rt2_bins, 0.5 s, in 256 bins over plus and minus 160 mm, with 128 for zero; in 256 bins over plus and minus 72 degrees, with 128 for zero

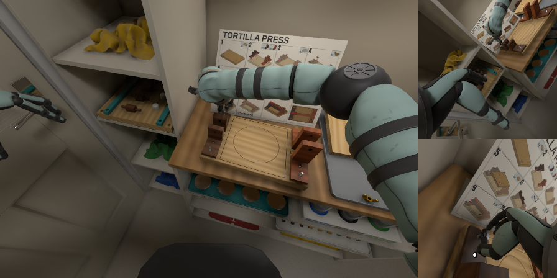R 609 -51 61, 0 0 -100, 79 -61 0, 9, tips 14 24 91, 15 54 91, 6 37 57. L 331 327 263, 0 0 -100, -87 50 0, 81, tips 13 10 103, 18 -89 104, 3 -90 105. Base. Camera 145 3 498, 61 1 -80, 1 -100 0

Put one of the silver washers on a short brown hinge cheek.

0 128 127 126 128 128 128 240 128 128 128 128 128 128 128 128 128 128 128 128 128 128 128 0 128 128 128 128 128 128 128 128 128 128 128 128
